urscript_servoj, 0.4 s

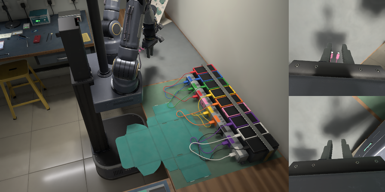R joints -63 46 -13 111 -5 41 108, 281 91 136, 0 -1 -100, -78 -62 0, 23. L joints 34 22 29 127 -48 42 -31, 342 261 118, -1 -1 -100, -89 -46 1, 26. Torso joints 551. Base. Camera -100 -1078 998, 20 68 -71, 96 -29 -2
servoj([-1.1064, 0.8019, -0.2235, 1.9322, -0.0788, 0.7091, 1.8936]) # right
rq_move(202) # right
servoj([0.5878, 0.3804, 0.5054, 2.2167, -0.8335, 0.7386, -0.5382]) # left
rq_move(195) # left
set_torso([0.551])
set_base([0.000, 0.000, 0.0000])

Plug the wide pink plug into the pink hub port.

servoj([-1.2458, 0.9725, -0.2148, 1.6780, 0.0225, 0.8125, 2.1176]) # right
servoj([0.8642, 0.4056, 0.4541, 2.2049, -0.9274, 0.6267, -0.8989]) # left
set_base([0.000, 0.000, 0.0001])
